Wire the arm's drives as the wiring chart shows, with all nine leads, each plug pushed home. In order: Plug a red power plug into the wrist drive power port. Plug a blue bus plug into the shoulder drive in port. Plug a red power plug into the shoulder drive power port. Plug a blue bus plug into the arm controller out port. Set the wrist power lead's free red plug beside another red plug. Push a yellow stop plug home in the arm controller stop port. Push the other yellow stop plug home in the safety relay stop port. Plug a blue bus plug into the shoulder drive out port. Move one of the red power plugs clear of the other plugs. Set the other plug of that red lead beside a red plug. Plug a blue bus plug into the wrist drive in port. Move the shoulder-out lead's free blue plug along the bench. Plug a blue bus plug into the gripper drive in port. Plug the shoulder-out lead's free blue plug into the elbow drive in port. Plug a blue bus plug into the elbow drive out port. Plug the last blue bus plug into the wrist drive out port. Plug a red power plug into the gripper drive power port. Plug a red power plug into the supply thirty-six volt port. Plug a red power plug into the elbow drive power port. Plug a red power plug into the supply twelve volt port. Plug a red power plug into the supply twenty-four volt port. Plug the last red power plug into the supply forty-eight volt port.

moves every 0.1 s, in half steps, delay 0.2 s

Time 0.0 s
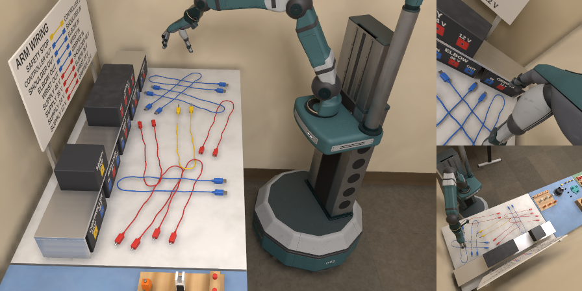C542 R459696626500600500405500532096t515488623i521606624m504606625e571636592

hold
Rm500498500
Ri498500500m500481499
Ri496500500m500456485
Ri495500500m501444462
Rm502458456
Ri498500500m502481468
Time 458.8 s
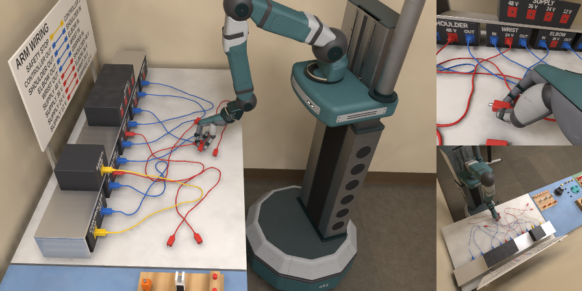C542 R487744528473584453413500550003t516534624i516560625m507544568e517613540

R500490500
R500498500m500500497
hold
R498498504500502500500
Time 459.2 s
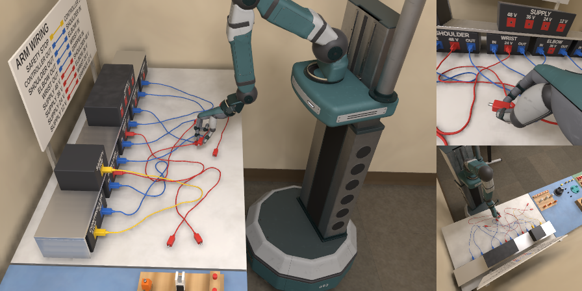C542 R487737528473584453413500550003t516534624i516560625m507544566e521606540

R484492527496512496500
R470486554493522491500
R459480577489532487500
R454478589487536487500t501516494i503485494m500501499
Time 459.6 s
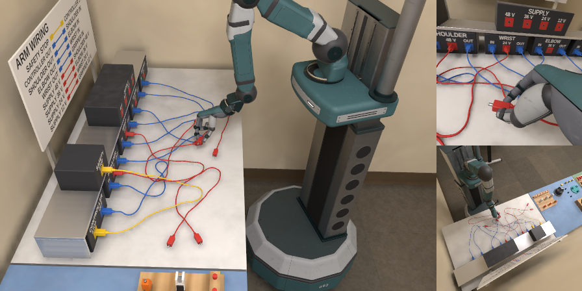C542 R485736530473584453415502553003t516534624i516560625m507544563e522605542

R451476597485538487500
R451476599485538487500t501520493i503482493
R451476599485536487500t501522491i503478491
R451476599487534487500t502525489i504476489
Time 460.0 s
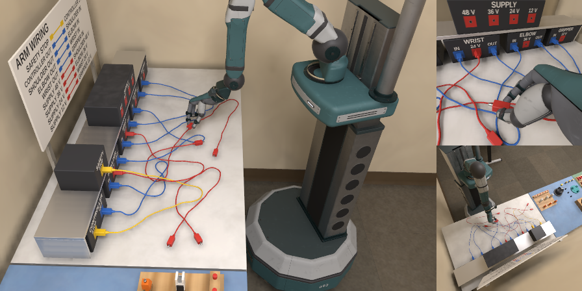C542 R476732547468582452432515571003t516534624i516560625m507545563e526599553

R454476595487534489500t503528487i506473487
R458478589487530489500t503531485i506470485
R467482576491524491500t503530486
R474486558492518493500
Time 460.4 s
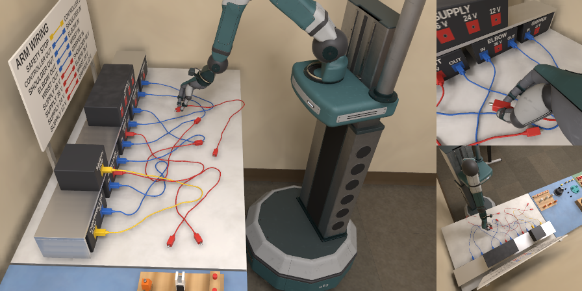C542 R464727566463580452454529584002t516535624i516560625m507545562e530596562

R486492535496512498500t503527488i506472487
Rt502520492i504479492
Rt501513496i503486496m500500499
Ri502486495
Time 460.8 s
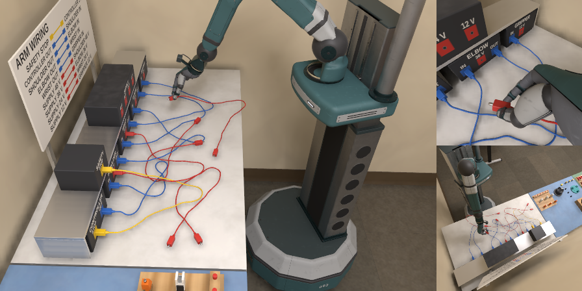C542 R458724578461579453468537587002t516535624i516560625m507545562e531596566

Rm499500500
Rm500500501
hold
hold
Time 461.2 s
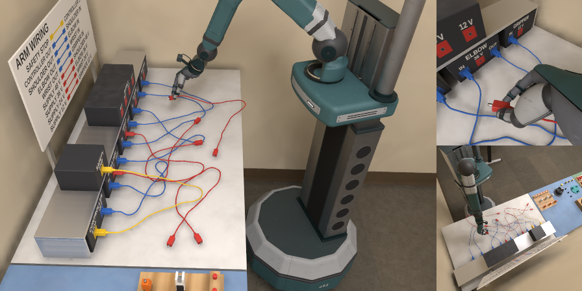C542 R458724579460579453468536588004t516534624i516560625m507545562e531596566

B504500494
B515500479
R498500502 B527499461
B535498449
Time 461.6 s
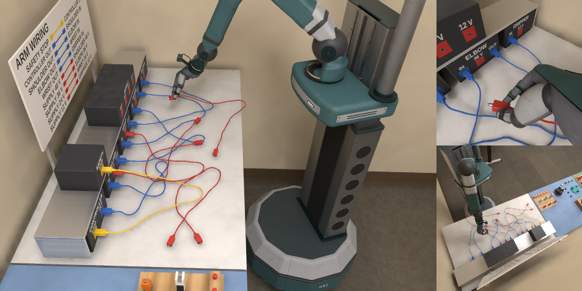C542 R458724579460579453469536588004t516534624i516560625m507545562e531596567

B535498450
B528499461
B515500479
hold
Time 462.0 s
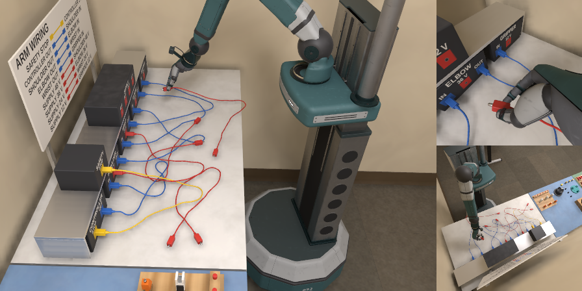C542 R450724596454579459481536591004t516534624i516560625m507545562e521596574

R504498498
hold
hold
hold
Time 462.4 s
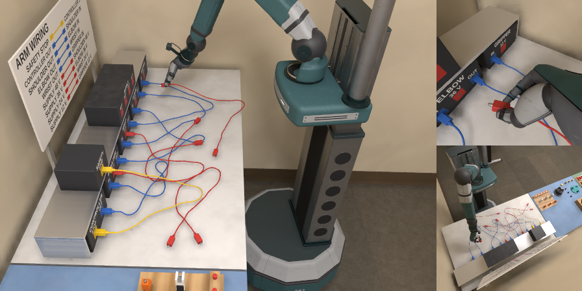C542 R449723601453579461484536592004t516534624i516560625m507545562e518596576

hold
R493508527498506498500
R482518554494514497500
R476524575491520495500
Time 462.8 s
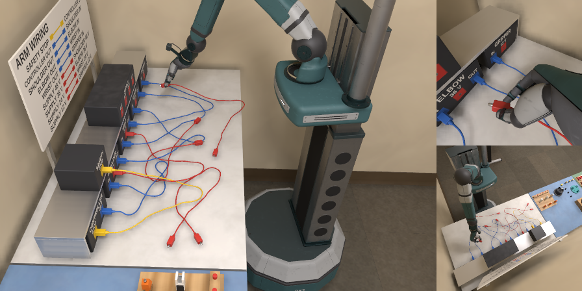C542 R448724601453579461484536592004t516534624i516560625m507545562e518596576

R473528585489522495500
R474530591489522495500t502517494i502485495
R474530593489522495500t503520492i503482493
R474528593491522495500t503523491i504479491
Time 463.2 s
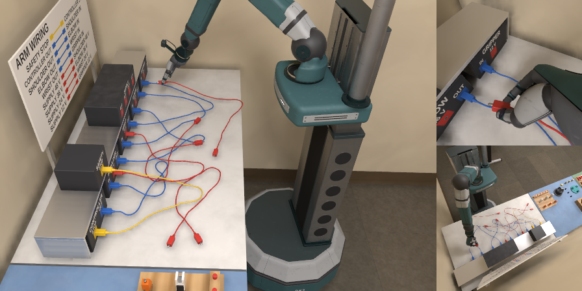C542 R443729615450578462497542591004t516534624i516560625m507545562e515603583

R474528593491520495500t503526489i505476489
R477526585491518495500t503528488i504473487
R480522575494518497500t504531486i504470485
R485518562496514498500
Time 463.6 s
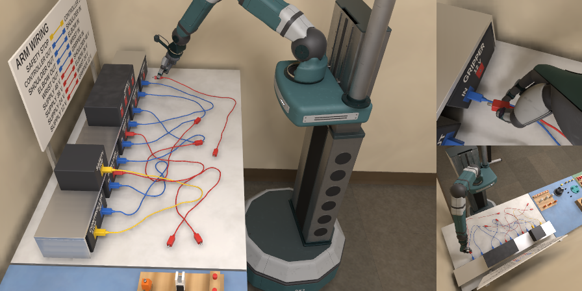C542 R437735634448578464513548586003t516535624i518560625m507545563e512617592

R489514545496510498500
R495508525t503531485
R499502510t502528487i506473487
Rt501525489i505476489
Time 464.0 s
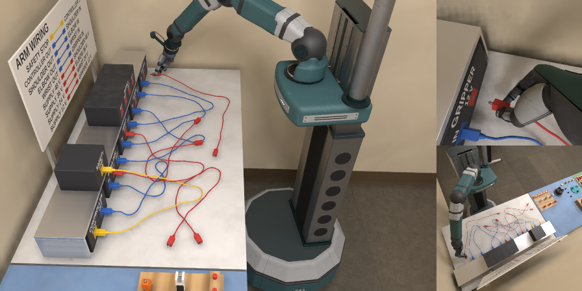C542 R432739647447577466523552582002t517535624i516559625m507545563e511628597

Rt500517493i503482493m500500499
R500500500502500502500t499513495i502486495
R496504500506492503500
R490510499513484505500i502487495
